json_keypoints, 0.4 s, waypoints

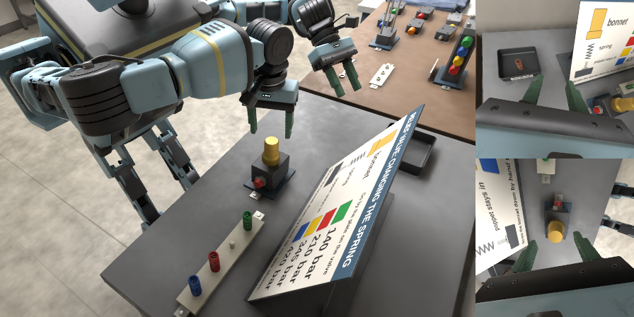R 489 52 171, 5 3 -100, -92 -39 -5, 70. L 551 287 189, 72 -24 -65, -32 -95 0, 44. Base. Camera 837 -422 646, -50 52 -69, 74 67 -4
{"right": {"points": [483.2, 48.6, 291.0, 529.9, 69.9, 173.6, 447.7, 34.6, 168.7]}, "left": {"points": [464.0, 315.9, 266.6, 540.5, 257.0, 188.5, 560.7, 317.6, 188.7]}, "base": [0.0, 0.0, 0.000]}

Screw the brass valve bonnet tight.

{"right": {"points": [456.1, -28.8, 322.6, 525.4, 1.7, 219.2, 445.4, -30.2, 194.9]}, "left": {"points": [464.3, 315.1, 266.7, 540.8, 256.3, 188.6, 560.9, 316.9, 188.7]}}
